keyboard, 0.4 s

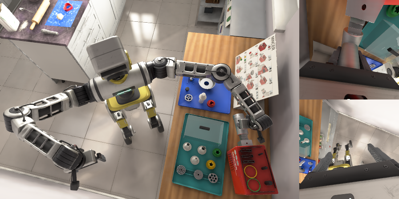R -323 816 91, 0 100 0, -94 0 -34, 110. L 428 1069 322, -1 97 26, -100 -1 -3, 48. Base. Camera 2076, -8 90 42, 100 9 0

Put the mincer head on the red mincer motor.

L> s3 x10
